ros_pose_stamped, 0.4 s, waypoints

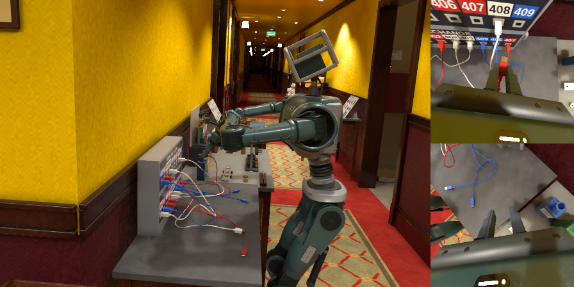R 417 -347 192, 28 50 -82, 87 -50 0, 29. L 480 -8 234, 56 -11 -82, -19 -98 0, 15. Base. Camera 283 1740 645, 9 -98 -20, -99 -10 4
right_pose: {position: {x: 0.4166, y: -0.3470, z: 0.1920}, orientation: {x: -0.826, y: -0.478, z: -0.258, w: 0.150}}
right_gripper: {position: 0.0288}
left_pose: {position: {x: 0.4804, y: -0.0079, z: 0.2343}, orientation: {x: 0.950, y: -0.092, z: 0.296, w: 0.030}}
left_gripper: {position: 0.0148}
base: {forward: 0.0000, left: 0.0000, turn_left: 0.000}

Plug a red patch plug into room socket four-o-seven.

right_pose: {position: {x: 0.4166, y: -0.3460, z: 0.1927}, orientation: {x: -0.826, y: -0.478, z: -0.258, w: 0.150}}
left_pose: {position: {x: 0.5304, y: 0.0472, z: 0.2193}, orientation: {x: 0.955, y: -0.002, z: 0.298, w: 0.003}}
left_gripper: {position: 0.0000}
